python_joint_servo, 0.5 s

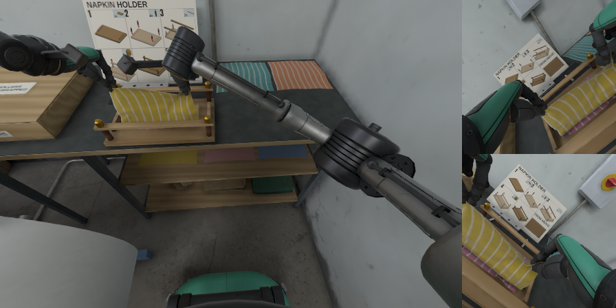R joints 72 6 -61 84 16 -78 54, 621 89 160, 26 4 -96, 95 14 27, 0, tips 15 40 125, 24 47 125, 7 50 126, -10 43 56, -22 42 51. L joints 55 60 -37 102 55 -58 23, 620 290 178, 25 -6 -97, -95 16 -26, 0, tips 14 -43 125, 25 -49 125, 9 -53 126, -10 -43 56, -22 -42 51. Torso joints 225. Base. Head -4 44. Camera 144 -6 467, 61 -5 -79, -7 -100 1
right.servo_j([1.254, 0.101, -1.069, 1.465, 0.285, -1.370, 0.938])
right.gripper.move(0.000)
right.move_thumb(0.015, 0.040, 0.125)
right.move_index(0.024, 0.047, 0.125)
right.move_middle(0.007, 0.050, 0.126)
right.move_ring(-0.010, 0.043, 0.056)
right.move_little(-0.022, 0.042, 0.051)
left.servo_j([0.966, 1.053, -0.640, 1.787, 0.962, -1.013, 0.397])
left.gripper.move(0.000)
left.move_thumb(0.014, -0.043, 0.125)
left.move_index(0.025, -0.049, 0.125)
left.move_middle(0.009, -0.053, 0.126)
left.move_ring(-0.010, -0.043, 0.056)
left.move_little(-0.022, -0.042, 0.051)
torso.move(0.225)
base.move(0.000, 0.000, 0.000)
head.move(-0.070, 0.768)

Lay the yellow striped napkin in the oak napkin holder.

right.servo_j([1.215, 0.111, -1.079, 1.511, 0.293, -1.416, 0.955])
right.move_thumb(0.018, 0.065, 0.115)
right.move_index(0.019, 0.037, 0.120)
right.move_middle(0.005, 0.037, 0.119)
right.move_ring(-0.011, 0.043, 0.056)
right.move_little(-0.021, 0.042, 0.051)
left.servo_j([0.942, 1.103, -0.669, 1.833, 0.983, -1.020, 0.430])
left.move_thumb(0.017, -0.070, 0.115)
left.move_index(0.020, -0.038, 0.120)
left.move_middle(0.006, -0.040, 0.120)
left.move_ring(-0.010, -0.044, 0.055)
